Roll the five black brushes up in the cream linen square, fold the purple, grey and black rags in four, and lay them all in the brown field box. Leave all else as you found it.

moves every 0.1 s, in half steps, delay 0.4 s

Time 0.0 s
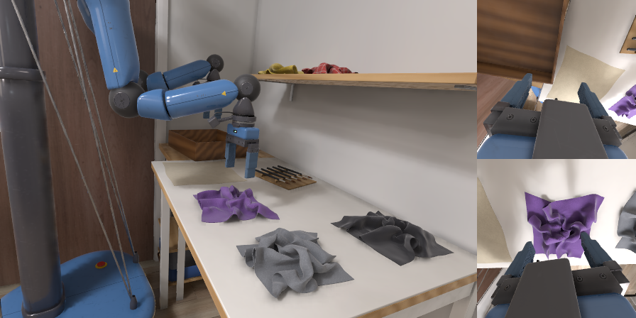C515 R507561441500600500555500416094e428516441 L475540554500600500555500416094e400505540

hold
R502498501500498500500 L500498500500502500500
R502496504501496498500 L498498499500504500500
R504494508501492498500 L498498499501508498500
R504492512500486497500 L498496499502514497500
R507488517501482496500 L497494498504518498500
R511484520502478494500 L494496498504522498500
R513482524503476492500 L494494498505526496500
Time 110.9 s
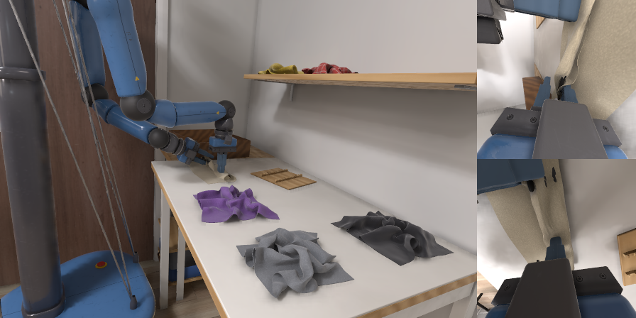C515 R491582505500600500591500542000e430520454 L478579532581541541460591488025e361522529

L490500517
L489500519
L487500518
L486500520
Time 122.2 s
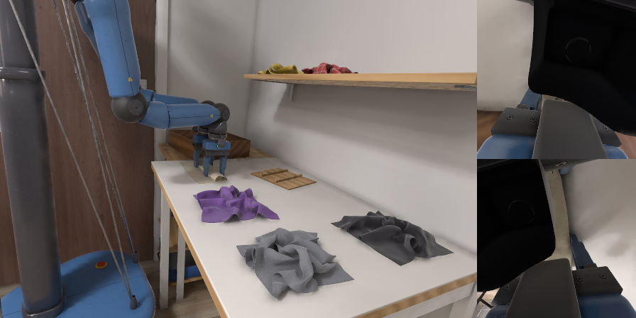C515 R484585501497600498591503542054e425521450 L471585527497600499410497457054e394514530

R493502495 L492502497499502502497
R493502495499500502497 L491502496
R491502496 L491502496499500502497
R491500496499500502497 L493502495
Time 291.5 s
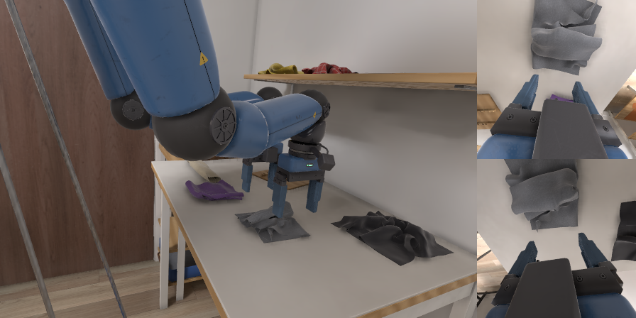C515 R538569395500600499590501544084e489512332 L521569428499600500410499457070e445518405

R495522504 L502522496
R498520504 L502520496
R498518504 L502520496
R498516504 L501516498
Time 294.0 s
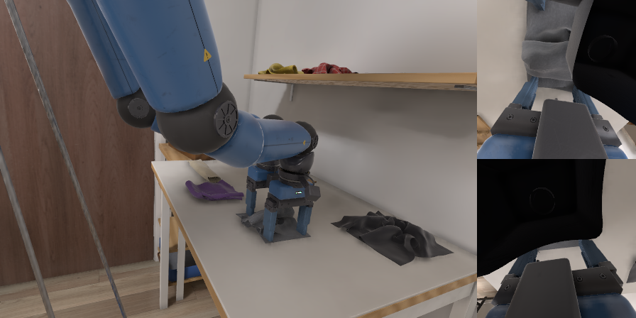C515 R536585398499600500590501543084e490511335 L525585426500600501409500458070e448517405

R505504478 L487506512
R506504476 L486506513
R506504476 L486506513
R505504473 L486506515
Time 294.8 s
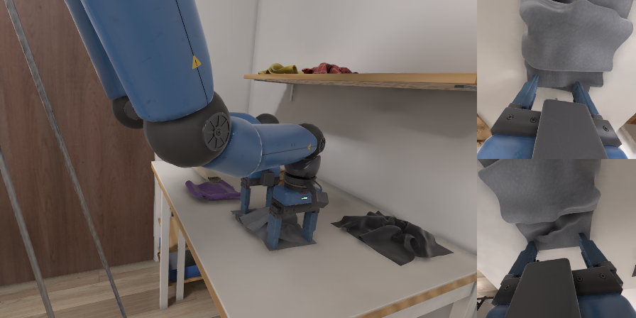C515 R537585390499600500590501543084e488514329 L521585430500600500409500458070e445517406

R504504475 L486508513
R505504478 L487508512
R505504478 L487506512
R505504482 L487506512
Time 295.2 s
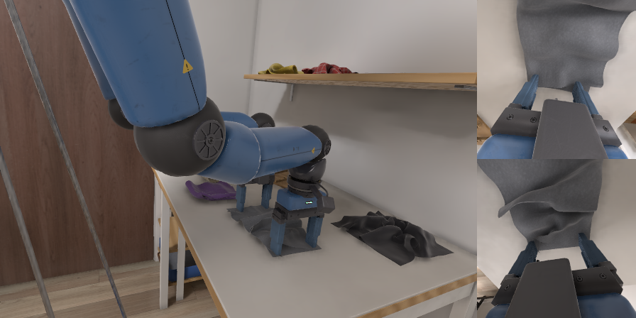C515 R538585385499600500590500543084e487515326 L518585433500600500409501458070e443518406

R503504486 L489508508
R503504486 L490508506
R504504488 L493508505
L494508504
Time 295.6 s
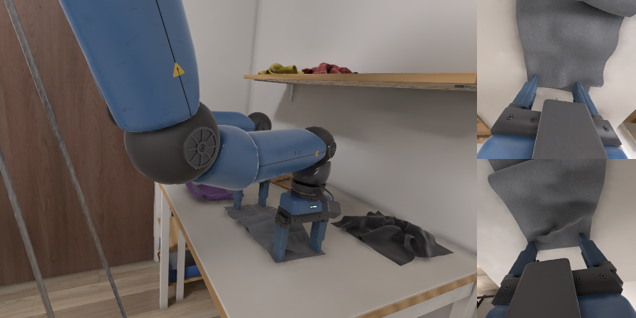C515 R539585380499600500590501543084e485516323 L516585436500600500409501458070e442518406

R502506496
hold
hold
hold
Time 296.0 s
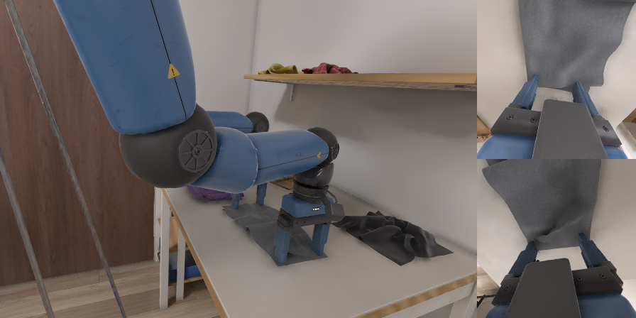C515 R540585378499600500590501543084e485517321 L515585437500600500409501458070e441519407

R501498498500500500490 L497500501
R501490498500500500490 L497492501
R500478500501502498490 L499480502
R500468500501502498490 L499470502500500500500
R498468499 L498466499
R498472499 L498470499
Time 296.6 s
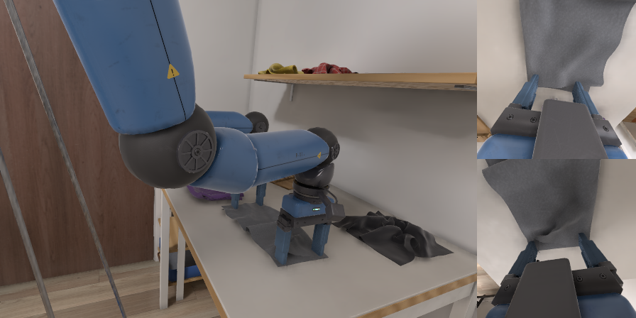C515 R540584377499600500590501543084e485517321 L514585437500600500409500458070e441519406

R502480501498498499500 L499478497497498501500
R503486504498496499500 L497484496497494501500
R504488506500492500500 L496486494499488497500
R504488506500488500500 L495488488499484497500
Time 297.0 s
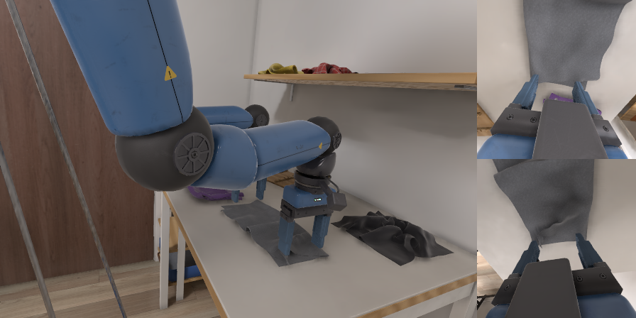C515 R540579377500600500591500542074e484517320 L514579437500600500409500458070e440519406

R506486505501484498500 L493488483499478497500
R507488508501480498500 L492488480500474496500
R508490511501478498500 L490490479498470495500
R510490512501476498500 L491490478496468494500
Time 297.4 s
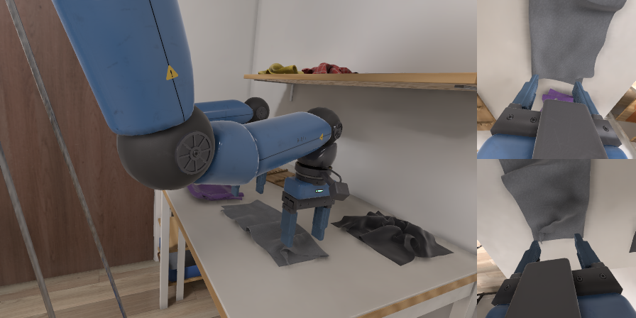C515 R540575378500600500589500545069e484517321 L514575436501600499411500453070e439519406

R512490513500474500500 L493490478498466495500
R511492514498474499500 L491492478498466495500
R511494514499472497500 L492494476496466494500
R509494513501472498500 L492494476496466494500
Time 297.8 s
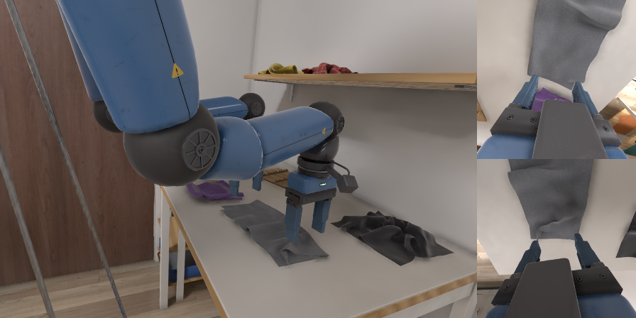C515 R542573380501600501582499557069e485517322 L512573432504600499422502437070e435520404

R509494513501474498500 L494494477498466495500
R508496515501474498500 L494496477498468495500
R506498514501476498500 L497498480498472495500
R504498513500478500500 L497500483498474495500
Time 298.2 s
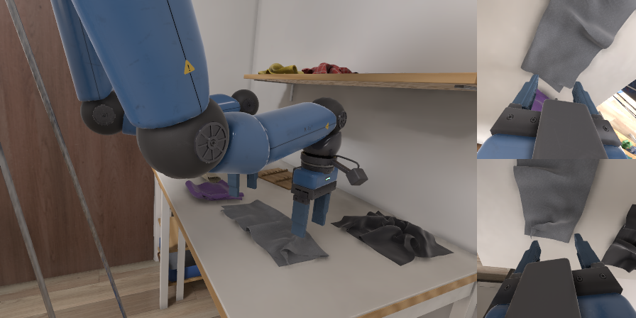C515 R544571382502600500570498571069e488515325 L510571428508600499439504421070e430521401

R504498513500478500500 L499500484498476495500
R503500515500476500500 L499500484499476497500
R501502516500476500500 L500500482499474497500
R502500519500476500500 L503500481498474495500
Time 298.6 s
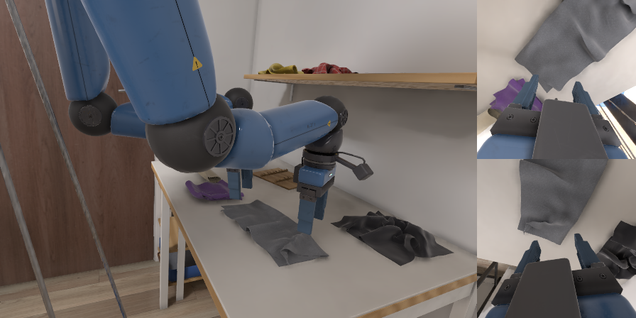C515 R546570385503600501554497584069e489514327 L509570423513599500460505408070e425522399

R501500521500474500500 L502502483498474495500
R501502521499474502500 L500504482498476495500
R498504521499474502500 L501504480498476495500
R499502524500474500500 L503502481498476495500
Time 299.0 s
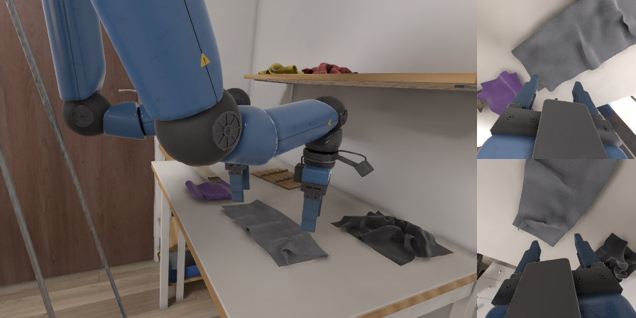C515 R547570389503600502537497593069e491513329 L509570418516599502482505402070e423522398

R497502523500474500500 L502502483498476495500
R497502523500474500500 L502504483497476496500
R497502523498474499500 L502504483497476496500
R497502523497476501500 L504504484499478497500
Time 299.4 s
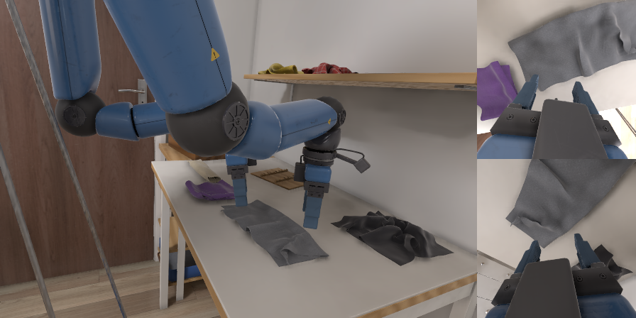C515 R547571393502600502520498598069e493510333 L509571415519598504499505400070e420522397

R495504522499478502500 L504506484499480497500
R496504521500478500500 L504506484500482496500
R496504521500480500500 L503506486499484497500
R494504520500482500500 L503504486499486497500
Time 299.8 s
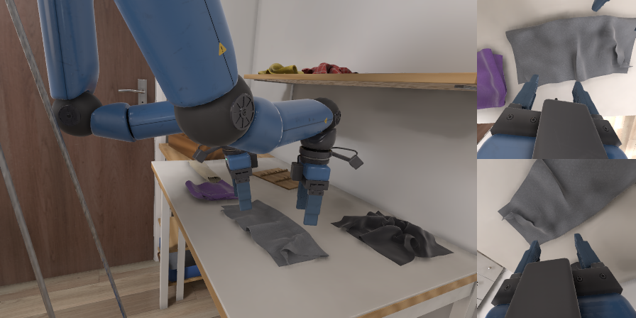C515 R546571399501600501497499600069e494508337 L510571411521597507520503402070e418522397

R493504519500482500500 L505504487499488497500
R492504516500484500500 L504506488499490497500
R494504512500488500500 L505506491499492497500
R494504512500490500500 L504506493498494499500
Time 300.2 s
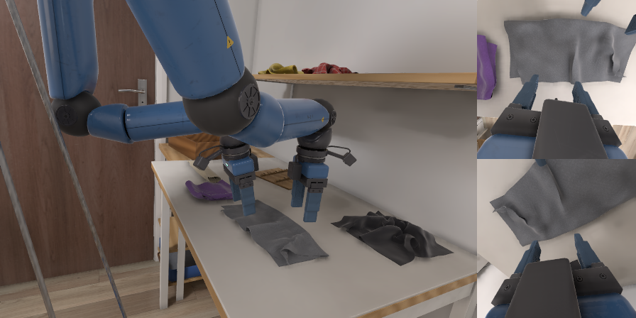C515 R546572404501600500481500598069e496505341 L511573407522597510534502406070e418522397

R494508512500490500500 L505508494497496501500
R492510512500492500500 L506510492499498502500
R491512509500492500500 L508512493499498502500
R493512510502492501500 L509514496
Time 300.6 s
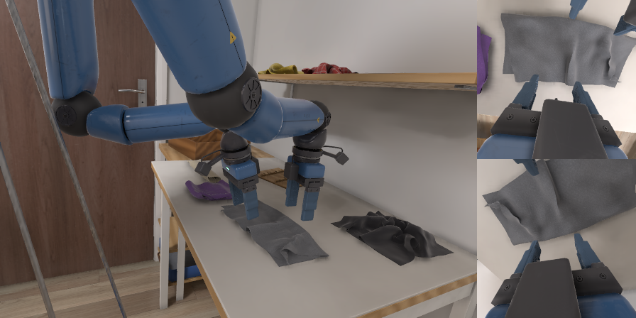C515 R544573407500600500469500595069e496503344 L512574405523597511541501409070e418522397

R493514510502492501500 L508514497499498502500
R492516512500494500500 L508514497
R493516510500494500500 L508514497
R494514508500494500500 L508514497497498501500
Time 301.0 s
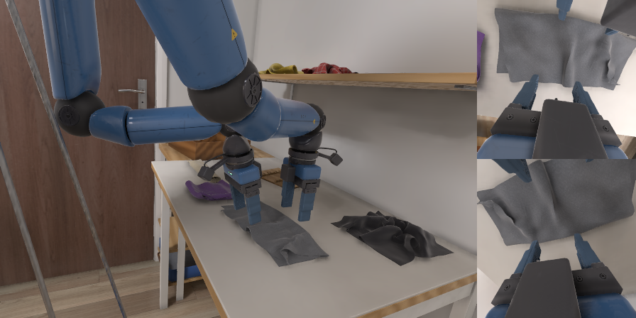C515 R543575410500600500464500593069e496502346 L513576403522597511543500410070e420522397

R492512507500496500500 L508512497
R495510506500496500500 L505510498
R496508503 L503508499
R499504502
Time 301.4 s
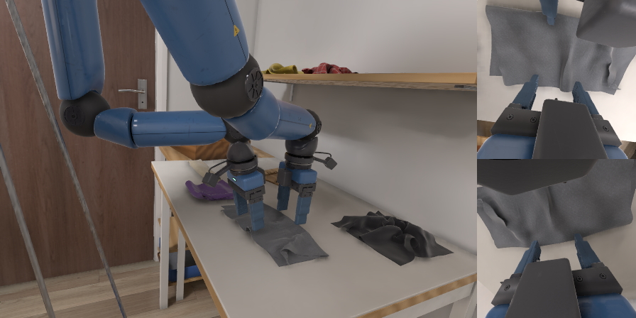C515 R541579412500600500458500591069e497500348 L515580403521597511544500410070e423522397

R499502502
L500500500
hold
hold
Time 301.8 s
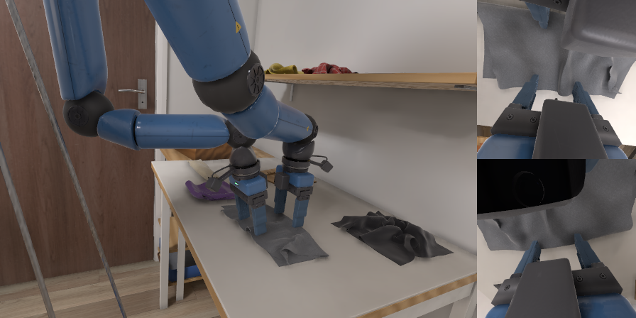C515 R540582413500600500455500589069e497499350 L516582402520597510545499411070e424522397

R500500500 L502500501
R504510502 L506504501
R505518503 L508508502
R505516503 L505510503
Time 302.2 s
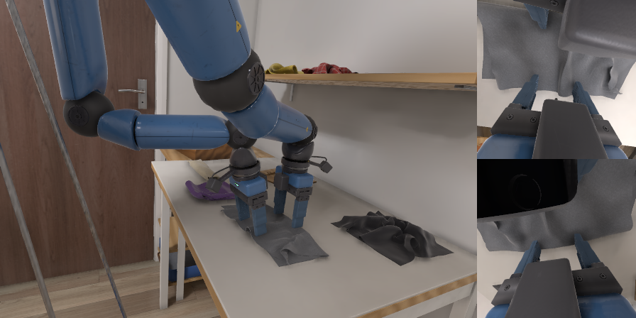C515 R540582414500600500455500589069e497499350 L516582402521597510545499411070e424522397

R502512501 L504508502
R500508500 L502504501
R499510497
L502506501
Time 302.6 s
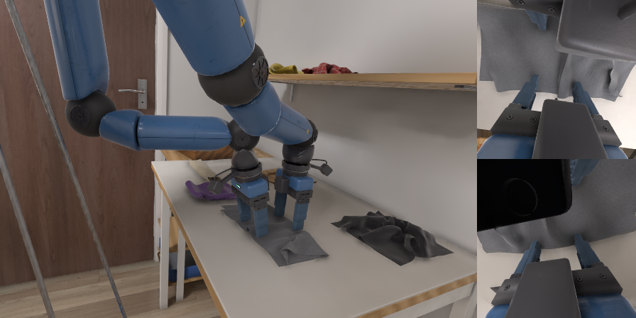C515 R540585414500600500455500589069e499496352 L517584403520597510545499411070e426522397

hold
hold
R499508497500500500493 L502508501500500500492
hold
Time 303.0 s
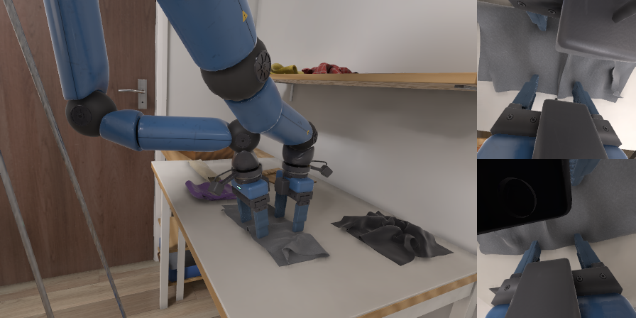C515 R541585414500600500455500589069e500495353 L518584403521597510545500411070e426522397

L500506500
hold
hold
L500508500
R498508499500500500492 L500508500499500502493
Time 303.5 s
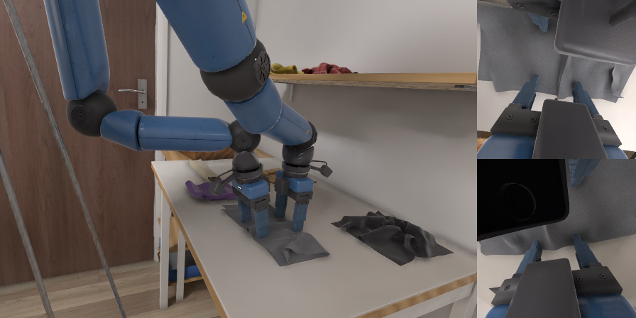C515 R541585414500600500455500589063e500495353 L518584403520597510545500411070e426522397

hold
hold
hold
R499508497499500502493 L499508502498500499493
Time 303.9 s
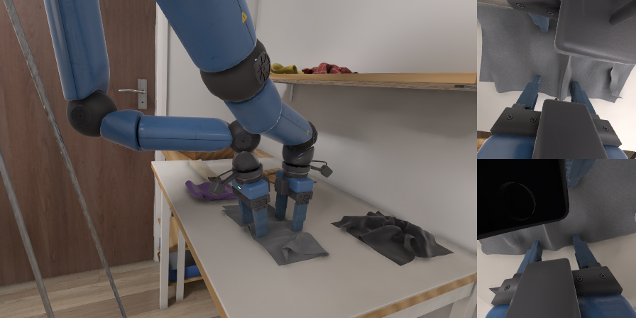C515 R541585414500600500455500589056e499495353 L518584403521597510545500411056e426522397

hold
L499508502500500500500
hold
R499508497500500500493 L500508500500500500493
hold
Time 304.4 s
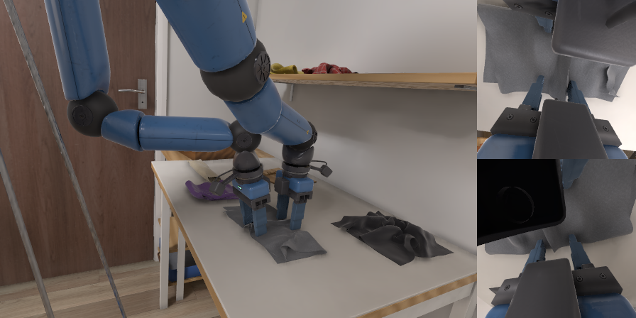C515 R540585414500600500455500589048e500495353 L518584403520597510545499411049e427522397

hold
hold
R499508497500500500493 L498506499499500502492
hold
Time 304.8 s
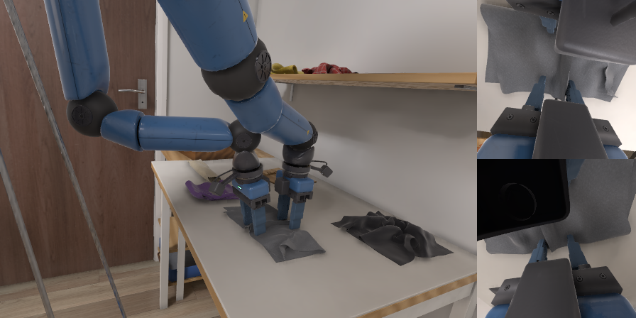C515 R541585414500600500455500589041e500495353 L518584403521597510545500411042e426522397

L500508500
hold
R499508497500500500492 L499508502500500500493
hold
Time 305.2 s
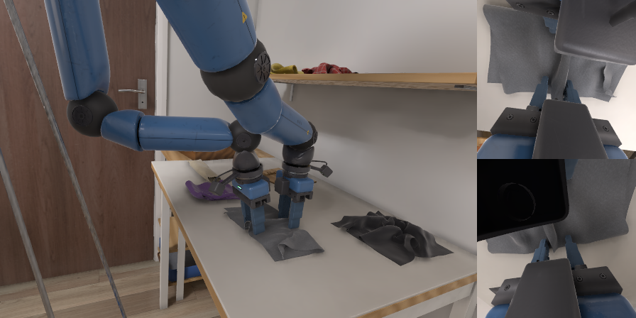C515 R541585414500600500455500589035e500495353 L518584403520597510545500411034e427522397

hold
hold
R499508497499500502492 L500508500500500500493
hold
hold
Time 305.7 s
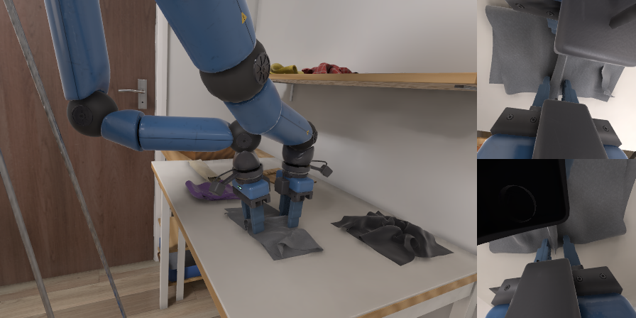C515 R541585414501600501455500589027e499495353 L518584403520597510545500411027e427522397

hold
R499508497498498499493 L497508501499500502492
hold
R500508496499500502494 L500508500500500500493
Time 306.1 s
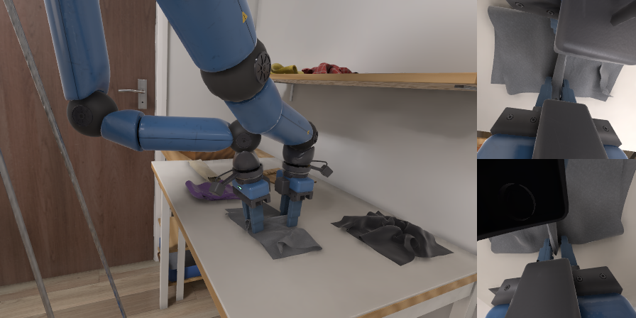C515 R541585414500600501455499589020e500495353 L518584403521597510545500411021e427522397

hold
L497508501500500500494
R500508496498500499500 L497508501499500502494
L497508501499500502494
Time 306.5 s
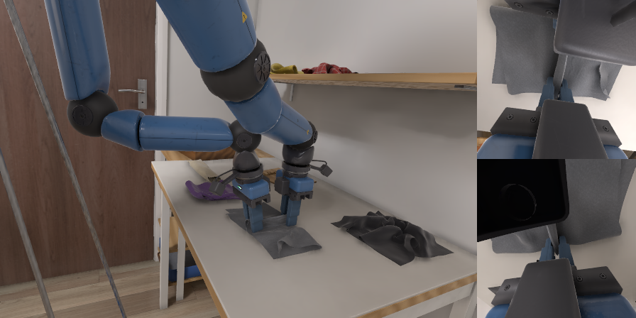C515 R541585415500600501454499589009e500495353 L518584403520597510546500411012e427522397

L499510502
hold
L497508501
hold
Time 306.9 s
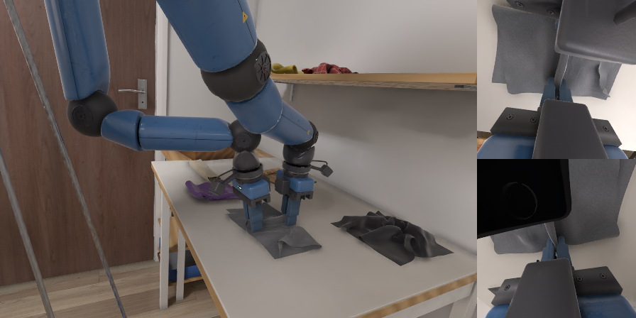C515 R541585414500600501455499589008e500495353 L518584403520597510545499411011e427522397

hold
L497510501
hold
hold
hold
hold
hold
hold
hold
hold
hold
L497508501
hold
L497510501
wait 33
R499506497 L497508501500500500500
L497506501501500498500
R499504497 L497504501502500496500
R499500497 L496502500503500495500
R499498497 L496498498
R499496497 L496496498502500496500
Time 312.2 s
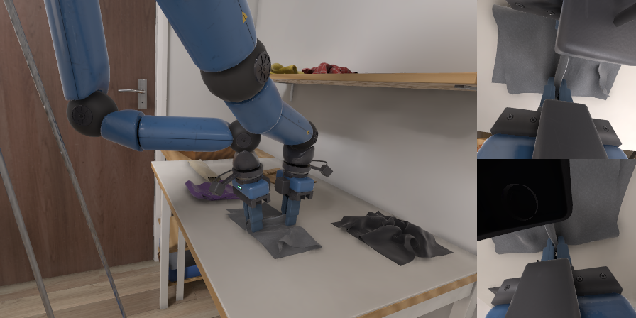C515 R541585414500600501455499589008e500495353 L518584403521597510545499411011e426522397

R501492498 L497494501
R500490500 L498492499
R500490500500500500495 L498488499
R500490500 L500488500
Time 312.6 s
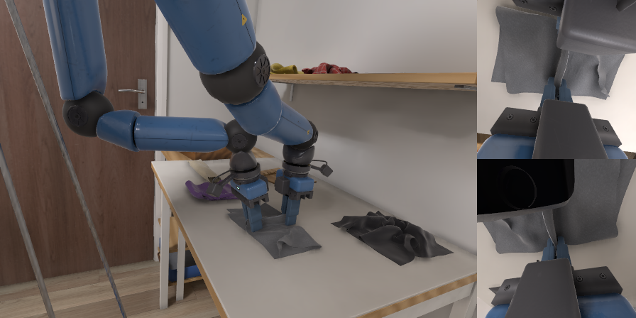C515 R540585414500600500455500589008e499496352 L518584403524596511545499411011e424522397

R500492500 L500492500
R500494500 L500494500
R500496500 L500494500
R500496500
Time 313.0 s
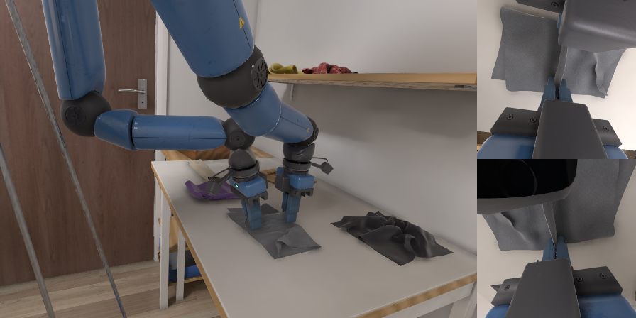C515 R540583414500600500455500589006e498497351 L518582403525596512545499411011e423522397

hold
hold
hold
R500494500 L500494500
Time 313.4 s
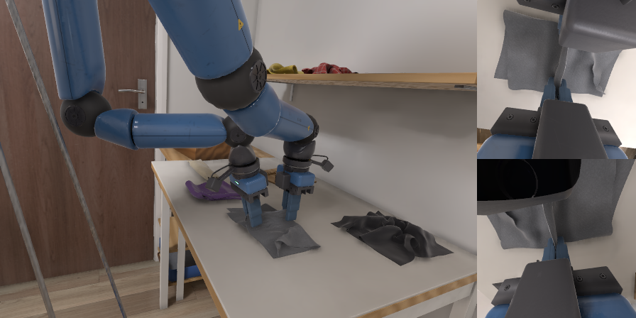C515 R540581414500600500455500589006e498498351 L518581403525596512545499411011e423522397

R500488500 L500488500
R500484500 L501484498
R500480500 L501480498
R499476502 L500476500
R499476502501500498500 L500476500
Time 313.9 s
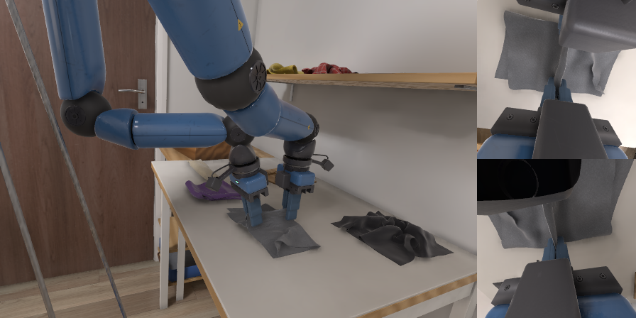C515 R540580414500600500455500589006e498498351 L518580403525596512545499411011e423522397

R502482501 L500482500
R502488501 L501488498
L500494500
L500498500
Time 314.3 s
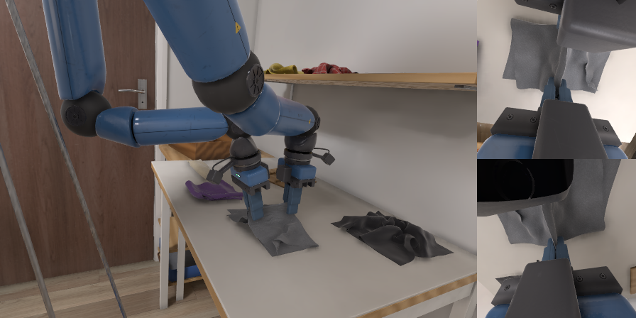C515 R540576414500600500455500589006e497499349 L518576403525596512545499411011e423522397

hold
hold
R500494500 L498494499
R500486500 L498488499
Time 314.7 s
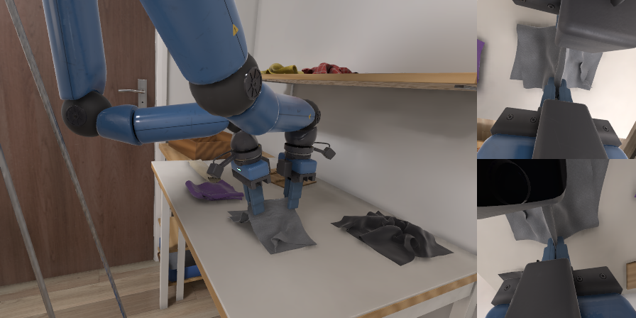C515 R541573414501600501455500589006e496500349 L518573403525596512545499411011e424522397

R500480500500502500500 L500480500
R500474500 L499472502500502500500
R501468498499502502500 L499468502
R501464498499504502500 L499466502502502501500
R503466499 L501466503502504501500
